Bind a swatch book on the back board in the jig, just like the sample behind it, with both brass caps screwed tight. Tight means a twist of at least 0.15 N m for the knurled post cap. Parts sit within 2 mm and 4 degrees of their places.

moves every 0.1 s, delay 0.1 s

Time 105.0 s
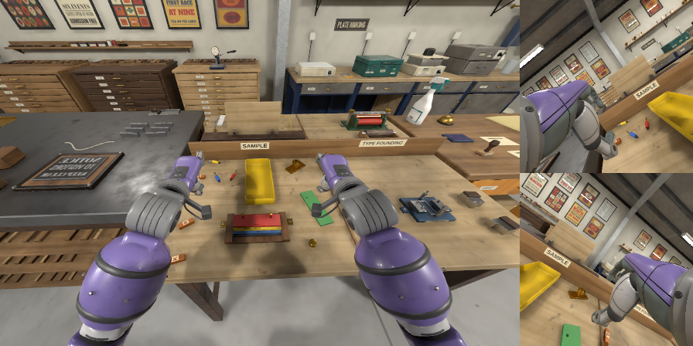C542 R544589346500579561500439579047t516504624i515589624m506543574r490540566e575604241 L456589346500578562500562422034t515487610i515419610m506456574r490460566e428606239 E500542

Re465510495
hold
hold
hold
hold
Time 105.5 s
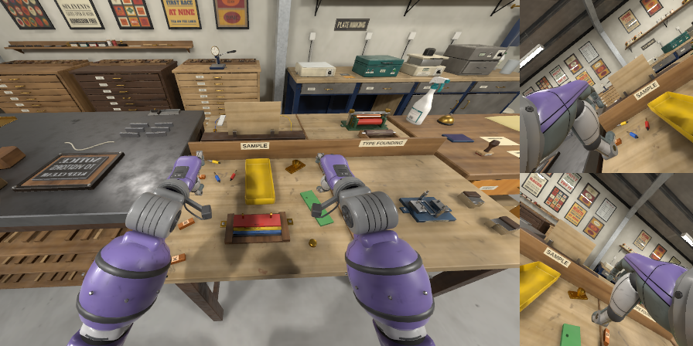C542 R544589346500579561500439579047t516504624i515589624m506543574r490540566e563608239 L456589346500578562500562422034t515487610i515419610m506456574r490460566e428606239 E500542

hold
B500500498
B500498493
B500495486
B500491477
B500488469
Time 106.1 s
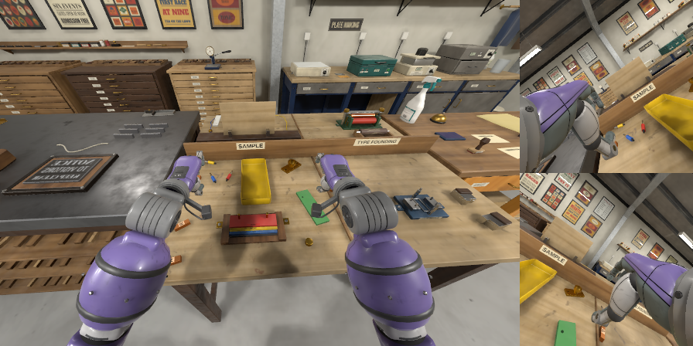C542 R544588346500579561500439579047t516504624i515589624m506543574r490540566e562608240 L456589346500578562500562422034t515487610i515419610m506456574r490460566e427606239 E500542

B500485461
B499482454
B499479446
B499478441
B499476435
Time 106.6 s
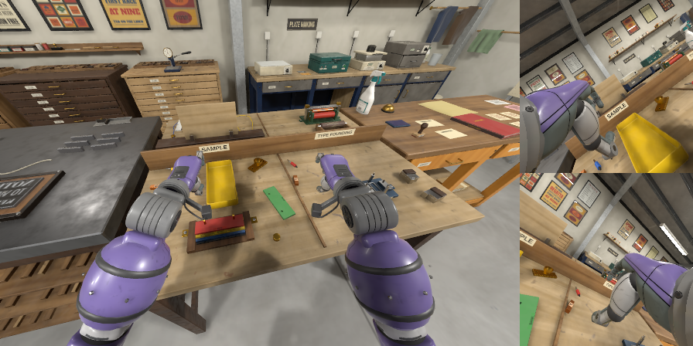C542 R544588346500579561500439579047t516504624i515589624m506543574r490540566e561608241 L456589346500578562500562422034t515487610i515419610m506456574r490460566e426606238 E500542

B498473429
B498472426
B498471424
B498471422
B497469418
